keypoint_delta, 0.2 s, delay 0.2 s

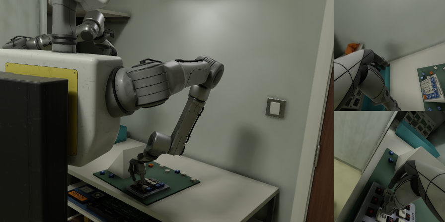R -90 581 1253, 0 100 0, -66 0 75, 9, tips 17 33 122, 18 69 124, 7 47 73, -11 44 65. L -253 128 1415, 0 100 0, -32 0 -95, 104, tips 9 10 133, 25 -112 135, 6 -113 135, -11 -113 131. Base. Camera 621, 1 20 98, 100 -7 0

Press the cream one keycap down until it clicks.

R500498500503500497497500504t500499500i500500500m500500506r500500506 L500500500 B500500500
